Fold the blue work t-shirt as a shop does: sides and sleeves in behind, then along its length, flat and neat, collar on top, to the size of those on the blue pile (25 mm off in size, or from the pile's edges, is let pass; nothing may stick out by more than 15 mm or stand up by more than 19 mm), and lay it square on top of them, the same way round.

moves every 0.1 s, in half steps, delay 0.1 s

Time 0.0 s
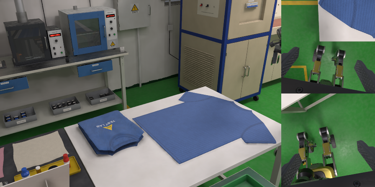C526 R716646638500600500473500596110e746608701 L695640556500600500473500596110e761605536

hold
B500500498
B501500492
B502500484
B503500476
B503500469
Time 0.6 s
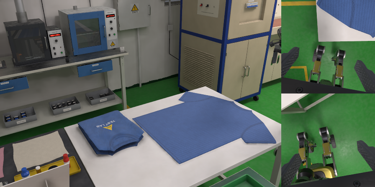C526 R716646640500600500476500597110e749608703 L693640560500600500476500597110e757605537

B504500462
R501500502 L499500503 B504500455
B505500448
B506499441
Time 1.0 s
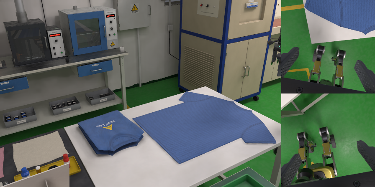C526 R718646648500600500486500599110e756608707 L687640570500600500486500599110e750605541

B507499436
B507500431
B508500427
L500500500 B508499423
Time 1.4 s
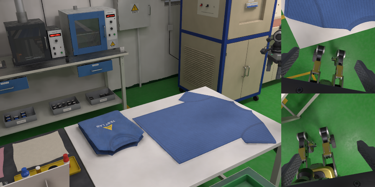C526 R724646661500600500504500600110e772608712 L678640591500600500505500600110e735605550

B508499420
R501500502 B508499418
B509500416
B509500415
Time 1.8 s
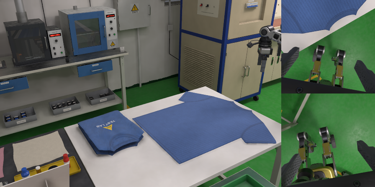C526 R735646677500600500528500596110e793608715 L674640619500600500528500596110e719605566

B509499415
B509499416
B509499418
L500500500 B508500420
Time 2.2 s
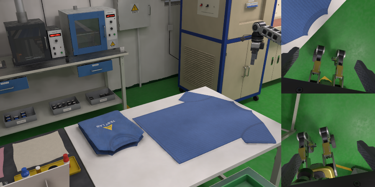C526 R750646690500600500551500586110e816608712 L676640649500600500551500586110e706605587

B508500423
B507499426
B507499431
B507499435
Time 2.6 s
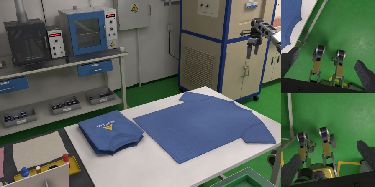C526 R767646699500600500571500570110e839609702 L686640678500600500572500570110e699605613

L499500498 B506500441
B505500447
B505500454
B504500460
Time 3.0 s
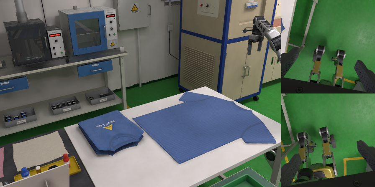C526 R779646701500600500581500558110e849609695 L696640694500600500581500558110e698605625

R498500501 B503500468
L499500498 B503500475
B502500483
R498500501 L497500499 B501500491
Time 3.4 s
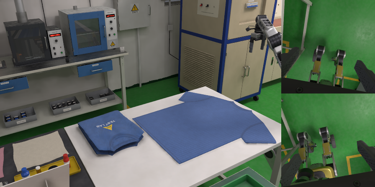C526 R787646702500600500587500550110e855608689 L703640703500600500587500549110e698605634

B501500497
R499500498 B505500500
B512500501
B519500500
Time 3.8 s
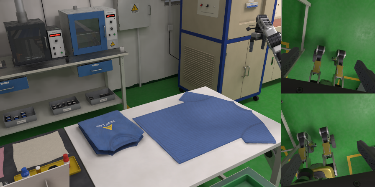C526 R788646703500600500588500548110e856608689 L704640705500600500588500548110e698605636

B525500500
B530500500
B535500500
B541500500
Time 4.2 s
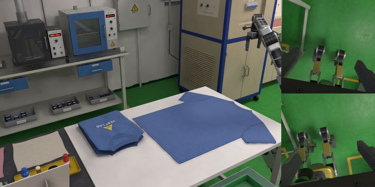C526 R783646712500600500587500548110e851608697 L699640714500600500588500548110e693605645

B546500500
B551500500
B555500500
B560500500
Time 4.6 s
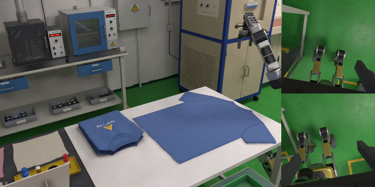C526 R772646731500600500587500548110e839608720 L688640733500600500588500548110e681605667

B563500500
B566500500
B569500500
B571500500
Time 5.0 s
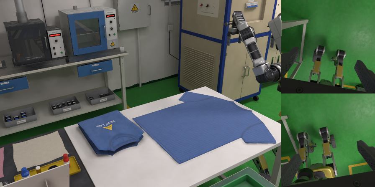C526 R759646755500600500587500548110e825608744 L675640758500600500588500548110e668605692

B573500500
B574500500
B574500500
B574500500
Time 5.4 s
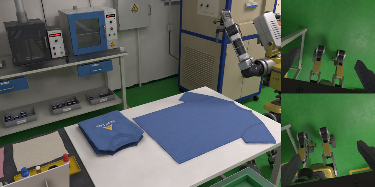C526 R744646783500600500587500548110e810608772 L660640785500600500588500548110e652605720

R500500500 B574500500
B573500500
B572500500
B570500500
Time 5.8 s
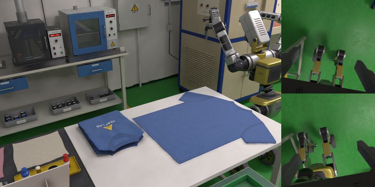C526 R730646808500600500587500548110e799608793 L646640810500600500588500548110e641605741

B567500500
B564500500
B561500500
B557500500
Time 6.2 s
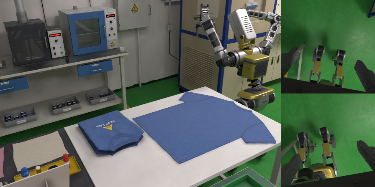C526 R716646833500600500587500548110e785608819 L632640835500600500588500548110e627605766

B553500500
B548500500
B543500500
B538499500
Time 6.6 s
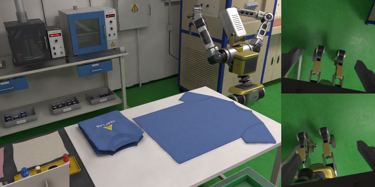C526 R705646854500600500587500548110e774608839 L621640856500600500588500548110e616605786

B533499500
B527500500
B520501500
B514500500
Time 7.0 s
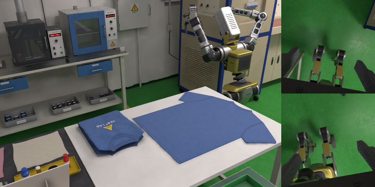C526 R698646867500600500587500548110e767608852 L615640869500600500588500548110e609605799

B508500500
B504500501
B503500504
B507500511
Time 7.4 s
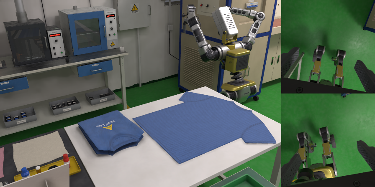C526 R696646870500600500587500548110e765608855 L612640872500600500588500548110e607605803

B513500519
B518500526
B522501532
L499500498 B526501539
